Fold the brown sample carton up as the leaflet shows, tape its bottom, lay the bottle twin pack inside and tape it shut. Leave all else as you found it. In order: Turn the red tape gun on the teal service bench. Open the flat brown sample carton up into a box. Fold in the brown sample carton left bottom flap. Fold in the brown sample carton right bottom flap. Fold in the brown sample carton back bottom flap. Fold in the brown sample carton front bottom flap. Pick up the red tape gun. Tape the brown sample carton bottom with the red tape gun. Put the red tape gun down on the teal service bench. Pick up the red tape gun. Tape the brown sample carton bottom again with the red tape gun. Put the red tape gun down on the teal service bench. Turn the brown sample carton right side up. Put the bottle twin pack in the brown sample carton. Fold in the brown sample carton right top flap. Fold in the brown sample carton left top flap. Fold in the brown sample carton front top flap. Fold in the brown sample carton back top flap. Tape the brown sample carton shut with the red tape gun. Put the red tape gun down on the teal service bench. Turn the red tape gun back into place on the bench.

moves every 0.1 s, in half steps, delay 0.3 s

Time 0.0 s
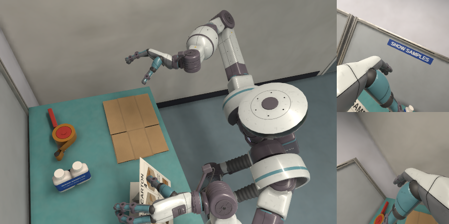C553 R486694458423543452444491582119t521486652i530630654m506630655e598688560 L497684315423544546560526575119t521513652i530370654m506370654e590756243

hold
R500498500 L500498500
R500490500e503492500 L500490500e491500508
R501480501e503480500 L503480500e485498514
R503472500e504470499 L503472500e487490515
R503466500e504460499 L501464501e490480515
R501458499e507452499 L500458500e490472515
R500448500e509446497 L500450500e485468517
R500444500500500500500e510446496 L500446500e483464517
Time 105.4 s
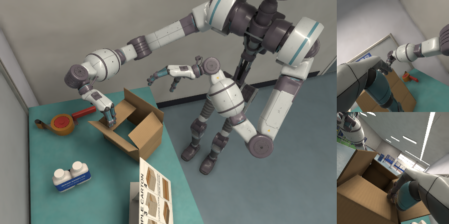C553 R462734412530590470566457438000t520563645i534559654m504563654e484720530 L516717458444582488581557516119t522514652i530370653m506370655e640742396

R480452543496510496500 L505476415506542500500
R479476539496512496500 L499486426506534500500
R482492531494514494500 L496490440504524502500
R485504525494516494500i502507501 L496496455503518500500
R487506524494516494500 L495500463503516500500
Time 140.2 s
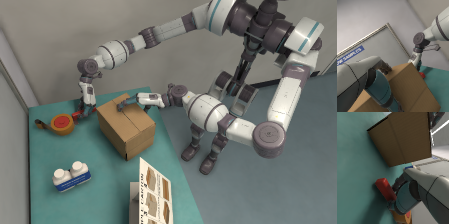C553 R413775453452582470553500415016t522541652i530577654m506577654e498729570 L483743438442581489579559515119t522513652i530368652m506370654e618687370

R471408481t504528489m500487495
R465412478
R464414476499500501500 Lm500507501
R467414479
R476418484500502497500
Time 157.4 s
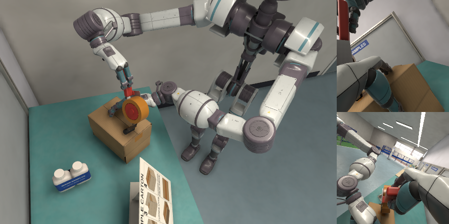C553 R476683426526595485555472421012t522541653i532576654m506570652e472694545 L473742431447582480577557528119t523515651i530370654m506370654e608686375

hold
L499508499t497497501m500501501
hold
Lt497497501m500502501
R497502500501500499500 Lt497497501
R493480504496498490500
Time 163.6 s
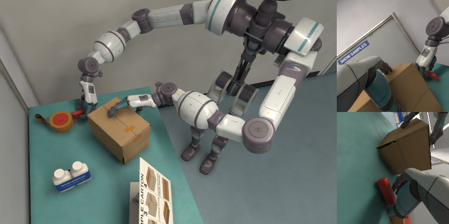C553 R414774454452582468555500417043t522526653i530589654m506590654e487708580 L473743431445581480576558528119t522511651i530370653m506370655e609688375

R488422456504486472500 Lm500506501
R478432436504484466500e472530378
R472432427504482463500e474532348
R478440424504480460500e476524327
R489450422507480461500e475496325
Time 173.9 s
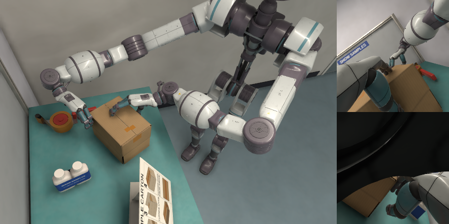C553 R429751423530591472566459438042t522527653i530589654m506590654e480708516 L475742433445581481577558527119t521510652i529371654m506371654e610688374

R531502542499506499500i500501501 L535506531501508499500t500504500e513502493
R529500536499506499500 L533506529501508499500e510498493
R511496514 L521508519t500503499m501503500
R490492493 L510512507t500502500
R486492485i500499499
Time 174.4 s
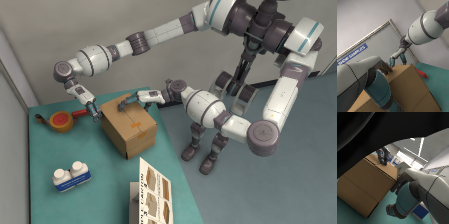C553 R438751433528591470563459434043t522527653i530589655m506590654e483717538 L484743440444581484578558522119t521510652i530370653m505370655e614689372

Li499501500
hold
L501506501i499502501
Li499503501m500506501
R499500499
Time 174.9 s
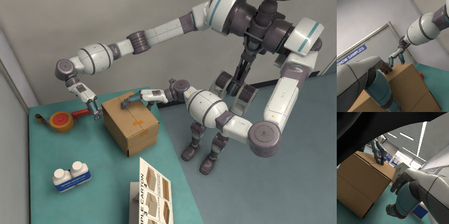C553 R438750434528591469561458433042t522527653i530589654m506590654e483717540 L487743442443581485578559521119t521514652i531369653m506368654e615689372

hold
R497498500 Li500503501m500507501
hold
Li500504501m500507502
hold
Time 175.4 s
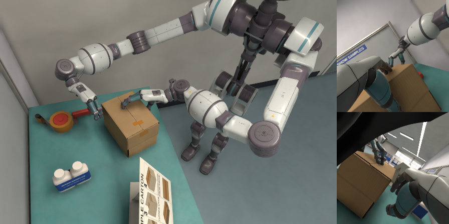C553 R438749434528591469561458433042t522527653i530589654m506590654e483717540 L487743443443581485578559521119t521514652i530369653m506368654e615689372

hold
Lm500507501
Li500504501
Li499506501
Li499508502
Li499508502
Li500510503
Li500511503
Li500513503
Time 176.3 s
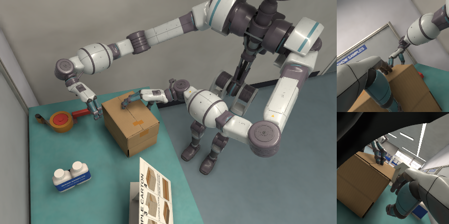C553 R438749434528591469561458433042t522527653i530589654m506590654e483717540 L487743443443581485578559521119t521514652i530372653m506370654e615689372

Li499515504m499505501
Li499514503
hold
Lm500503501
hold
Li500513503m500502500
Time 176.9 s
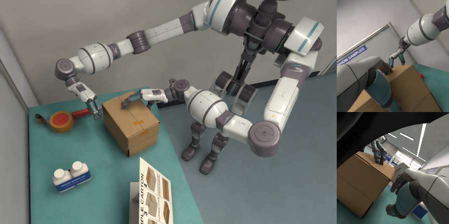C553 R438749434528591469561458433042t522527653i530589654m506590654e483717540 L487742443443581485578559521119t521514652i529375655m506372655e615689372

L501512499m500501500
hold
Lm500501500
Lm499500500
hold
Lm500499500
hold
Rt499499500i500501500
R480488502t499496500i500504500m500504500 Lm500499500
R453468509500502503500
R447460523500508514500t500497500
R465472539499518528500
R486486552498524541500
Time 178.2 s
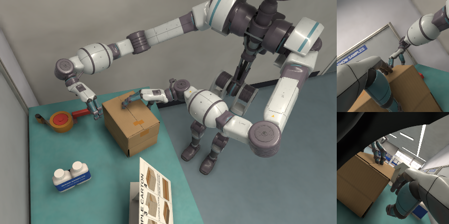C553 R437748434528591469561458433045t521526653i530590654m506591654e482717539 L487742443443581485578559521119t521514652i530375655m506371655e615689372

R499490557496526545500e520494649
R500494555496526548500
R499502551496526548500
R496512545496526548500
R493520542495526547500
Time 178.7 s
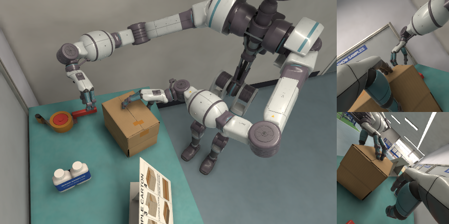C553 R427742444499594466559473424050t521523653i530593654m506594654e483713559 L487742443443580485578559521119t521514652i530375655m506370655e615689372

R491528539495526547500
R488534536496526548500
R491526525496520537500 Li499513503
R497512511497510520500
hold
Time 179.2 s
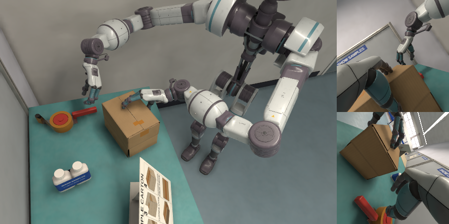C553 R424745456453583470547494412050t521523653i530593654m506594654e491707589 L487742443443581485578559521119t521514652i530375655m506370655e615689372

hold
hold
hold
R500504500
R500504500
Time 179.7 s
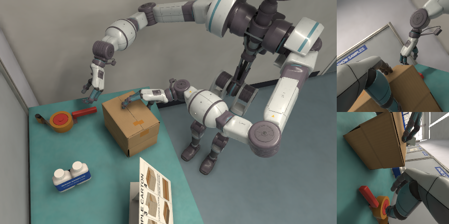C553 R422747459437573473539500408050t521523653i530593654m506594654e494706596 L487742443443581485578559521119t521514652i530375655m506370655e615689372

R500504500
hold
Li499512502
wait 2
Li500513503
Li500514503
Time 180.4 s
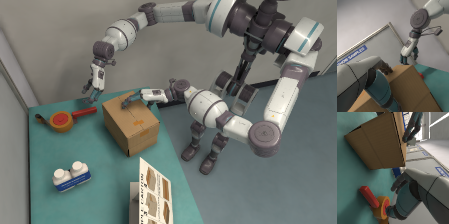C553 R422748459437573473539500408050t521523653i530593654m506594654e495706596 L487742443443581485578559521119t521514652i529375655m506370655e615689372

hold
Li500513503
hold
Lm500500499
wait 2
Lm500500501
R496510498500500497500t500502500i500499500m500498500
R482540490506498489500t500504500m500499500
R468572478509498480500t501509499i500496500m500498500 Li499513503
R461586474509500478500t500503500i500498500m500497500
R467584477508500482500t500502500m500499500
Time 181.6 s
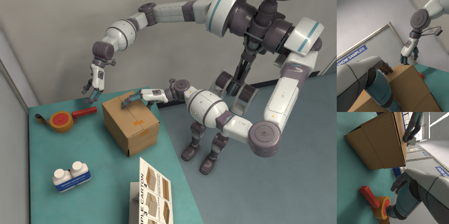C553 R422749459438574473539500408048t521524653i530592654m506593654e495706596 L487742443443581485578559521119t521514652i530374655m506370655e615689372

R476568484t500510498i500493499m500496499
R485554493500500500500t500499500i500499500m500499500
R489550497t500502500i500499500m500498500 Lm500500499
R490546496498502504500t499494501i500502501
R493530496
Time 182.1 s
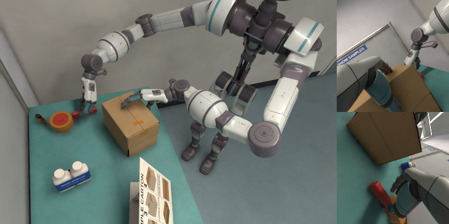C553 R415769454449583478540500408034t522534652i530586654m506589654e492716581 L487743443443581485578559521119t521514652i530374655m506370655e615689372

R496510498500500503500
hold
Rt500502500i500497499m500499500
R500502500t500505500i500494499m500496500
Ri500495500 Lm500500501
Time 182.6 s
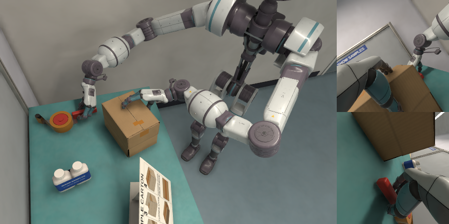C553 R413776454447582477540500408040t521528653i530588655m506588654e494720578 L487742443443581485578559521119t521514652i530374655m506370654e615689372

Rt500504500m500496500
Rt500503500i500497500m500496500
Rt500503500i500496500m500496500 Li500513503
Rt500503500i500496500m500496500
Rt500504500i500496500m500496500
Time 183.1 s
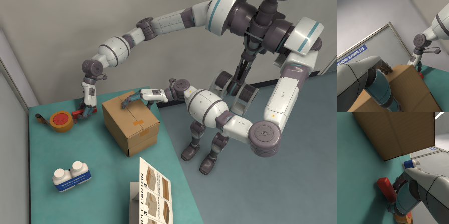C553 R413776454447582477540500408029t521534653i530582654m506583654e494720578 L487742443443581485578559521119t521514652i529374655m506369655e615689372

Rt500504500i500495500m500496500
Rt500504500i500501500m500496500
Rt500506499i500496499m500499500
Rt502518494i500488496m500496498
Rt503528489i499481493m500491496
Rt503530488i499480492m500490495
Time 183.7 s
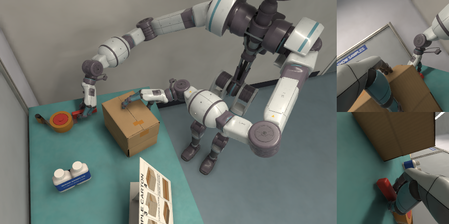C553 R413776454447582477540500408020t521538653i530578655m506577655e494720578 L487742443443581485578559521119t521514652i530374655m506369655e615689372

Ri499479492m500489495
Rm501489496
hold
Rt504530489
hold
Li500512502
hold
R499500499
R499498499 Li499513503
Li499515503
Li499514503m500500499
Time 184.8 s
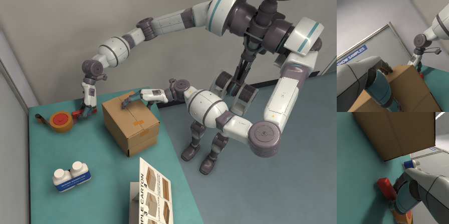C553 R413776454447582477540500408016t521540653i529576654m506577654e494720578 L487743443443581485578559521119t521514652i530374654m506369655e615689372

hold
hold
R493478498 Li500513503
R483442494 Lm500500501
R476414489
R475408488
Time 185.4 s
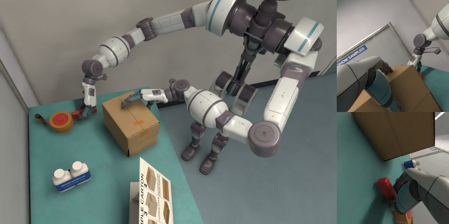C553 R413776454447582477540500408016t521540653i529576654m506577654e494720578 L487743443443581485578559521119t521514652i530374654m506370654e615689372

R471412487
R465414484
R462416483i500480493m500487494
R466414485
R473418489500500497500
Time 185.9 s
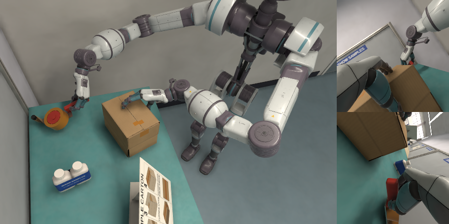C553 R406755451448582477540500408016t521541653i529576654m506578655e488713576 L487742443443581485578559521119t521514652i530375655m506369655e615689372

R485426493503500492500
R490442496508500482500
R496456496512500472500
R494464494514500468500
R492464494512500469500
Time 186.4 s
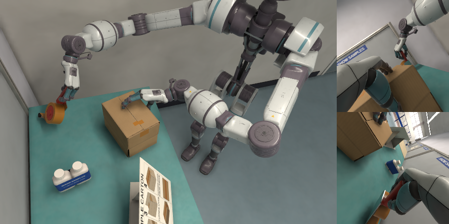C553 R400735448451585479540500408014t522541653i529574654m506577655e482707568 L487742443443581485578559521119t521514652i530374655m506369655e615689372

R493448496511500476500
R494428497509500480500
R500414500508500482500
R506416503506498478500t502528489
R521420516501494477500
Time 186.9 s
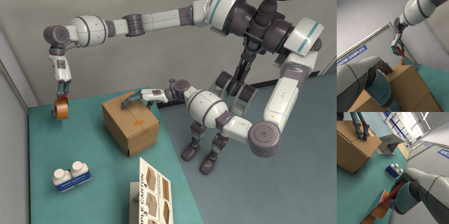C553 R399724448474596488540500408013t522542653i529574654m506576654e475699553 L487743443443581485578559521119t521514652i530374655m506369655e615689372

R540418531493490479500
R556416541488488481500
R561414544486486480500 Li499513503
R561414541486486480500
R560418540488486481500
